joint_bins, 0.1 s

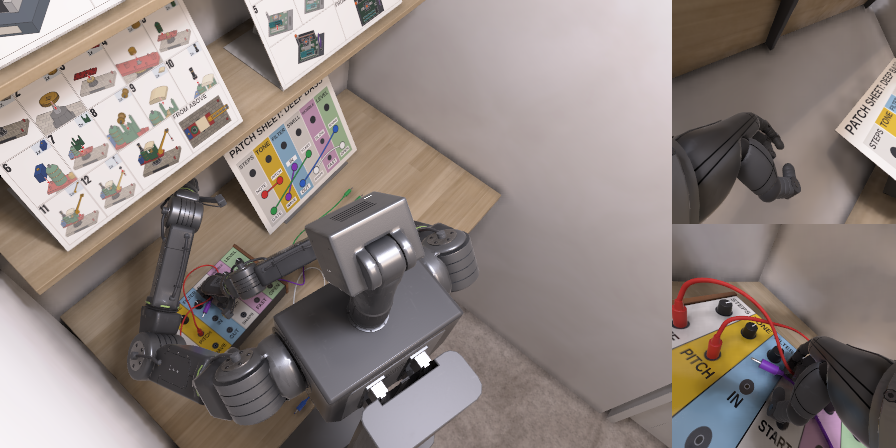R joints 49 3 -93 83 17 -57 71, 424 163 861, -6 13 -99, 89 47 0, 12, tips 14 22 90, 15 57 92, 5 37 62, -9 34 56, -18 33 50. L joints 41 26 -40 101 19 -53 39, 640 71 1107, 44 -29 -85, -85 16 -50, 12, tips 14 -22 90, 14 -57 91, 5 -36 62, -9 -34 55, -18 -32 50. Torso joints 842. Base. Camera -154 258 2187, 39 -32 -86, -56 -83 6

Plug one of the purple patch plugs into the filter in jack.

128 133 128 132 133 136 123 38 128 128 128 128 128 128 128 128 128 128 128 128 128 128 128 128 128 128 128 128 128 128 38 128 128 128 128 128 128 128 128 128 128 128 128 128 128 128 128 128 128 128
